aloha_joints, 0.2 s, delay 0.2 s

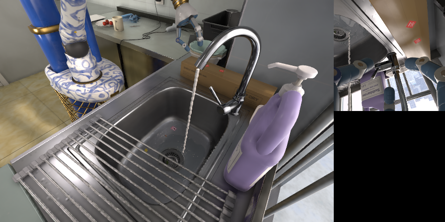R joints 13 36 77 88 -72 76 45, 571 249 984, 59 -10 -80, 73 49 48, 52, tips 0 -34 147, 30 17 147, -30 17 147. Torso joints 362. Base. Camera 870 -338 1234, -43 57 -70, 79 61 2
[0.233, 0.624, 1.346, 1.543, -1.252, 1.321, 0.779, 0.37, 0.000, -0.034, 0.147, 0.030, 0.017, 0.147, -0.030, 0.017, 0.147, 0.362, 0.000, 0.000, 0.000]

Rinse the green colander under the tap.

[-0.021, 0.669, 1.303, 1.409, -1.170, 1.445, 1.015, 0.37, 0.000, -0.034, 0.147, 0.030, 0.017, 0.147, -0.030, 0.017, 0.147, 0.361, 0.000, 0.000, 0.001]
